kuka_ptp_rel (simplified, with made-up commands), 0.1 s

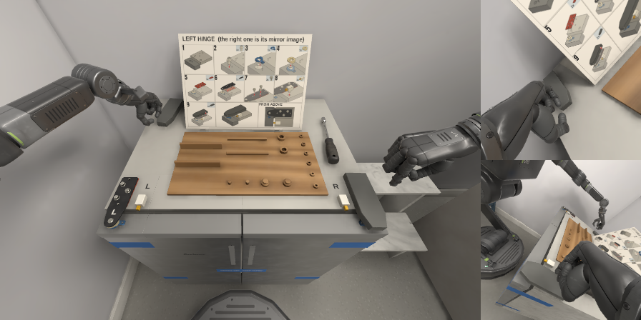R joints 90 83 -77 101 133 -82 -70, 375 -345 110, -3 13 -99, 3 99 13, 0, tips 21 44 80, 17 48 125, 6 43 75, -10 40 66, -22 39 59. L joints 91 45 -84 68 82 -52 7, 672 298 46, 1 -2 -100, -96 29 -2, 6, tips 17 -32 107, 18 -63 108, 6 -43 74, -10 -40 66, -21 -39 60. Torso joints 224. Base. Head 0 43. Camera 129 0 468, 65 0 -76, 0 -100 0

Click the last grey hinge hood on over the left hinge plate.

R: PTP_REL {A1 1.48, A2 1.75, A3 1.26, A4 2.20, A5 -0.53, A6 -1.83, A7 1.93}
L: PTP_REL {A1 0.03, A2 -4.46, A3 0.40, A4 -7.62, A5 0.76, A6 -0.11, A7 -1.78}
